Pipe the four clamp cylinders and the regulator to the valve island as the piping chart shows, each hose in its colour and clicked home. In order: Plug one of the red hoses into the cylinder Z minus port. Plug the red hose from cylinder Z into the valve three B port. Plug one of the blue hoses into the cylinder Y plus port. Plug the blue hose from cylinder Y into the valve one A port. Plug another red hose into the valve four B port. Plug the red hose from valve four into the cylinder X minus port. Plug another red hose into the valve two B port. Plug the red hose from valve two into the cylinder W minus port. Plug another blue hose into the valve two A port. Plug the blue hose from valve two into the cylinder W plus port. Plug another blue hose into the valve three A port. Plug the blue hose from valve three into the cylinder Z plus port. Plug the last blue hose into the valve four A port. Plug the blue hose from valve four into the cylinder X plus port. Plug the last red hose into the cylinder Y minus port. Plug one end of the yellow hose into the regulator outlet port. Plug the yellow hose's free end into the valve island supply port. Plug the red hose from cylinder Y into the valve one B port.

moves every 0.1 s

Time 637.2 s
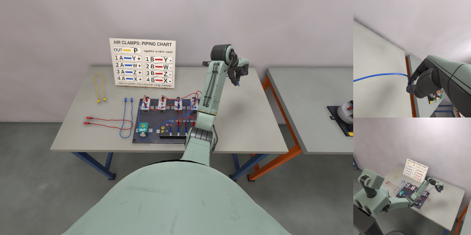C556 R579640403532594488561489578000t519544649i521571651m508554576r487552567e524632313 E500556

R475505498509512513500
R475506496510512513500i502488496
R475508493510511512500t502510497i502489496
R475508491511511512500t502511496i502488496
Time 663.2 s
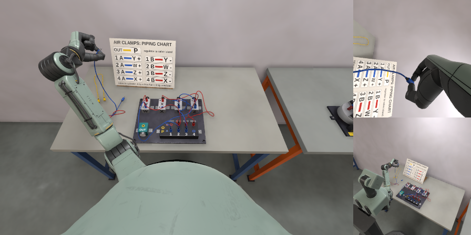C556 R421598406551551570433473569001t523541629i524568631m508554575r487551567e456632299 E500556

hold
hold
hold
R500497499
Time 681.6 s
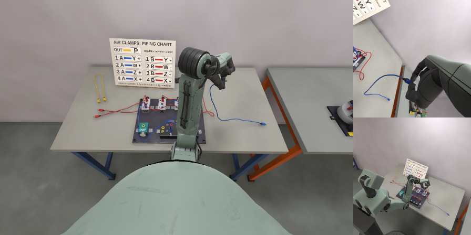C556 R552611370555584499525484596000t523542629i526568631m508554576r487551567e512643304 E500556

R506536522499491512500
R515537523499492512500
R523537523500492510500
R527538521500493509500
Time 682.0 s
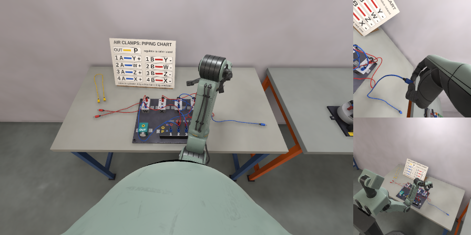C556 R555625379542591502516490598000t523542629i526568631m508554576r487551567e519645299 E500556

R528539519499494509500
R530540517499494508500
R531541515500494507500
R532542512500495507500
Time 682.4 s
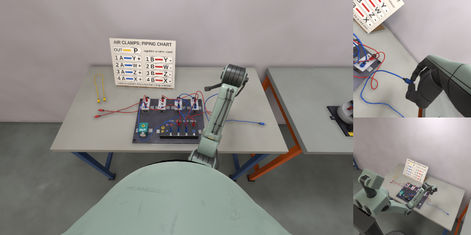C556 R568646388529596503507495600000t523542629i526568631m508554576r487551567e527646295 E500556

R533542509500496506500
R534542508500496506500
R534542508500496506500
R533542508499496505500
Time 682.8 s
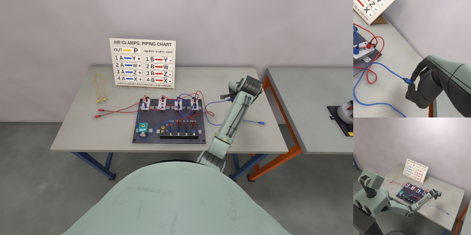C556 R582665392519598502501497600000t523542629i526568631m508554576r487551567e534644294 E500556

R533541508499496505500
R533539508500497504500
R531536506500497503500
R529533504500498502500
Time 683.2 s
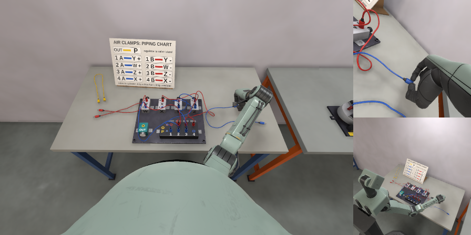C556 R595683395512599501495500600000t523542629i526568631m508554576r487551567e543638297 E500556

R527529503500499501500
R518518502
hold
Rt501510495i501490494
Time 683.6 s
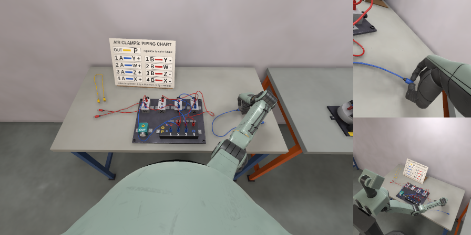C556 R603691396510599500494501600000t523542629i526568631m508554576r487551567e549633299 E500556

Rt500506497i500493496m500500499
Rt500505498i500495497
R502502500
R508510501t501505498
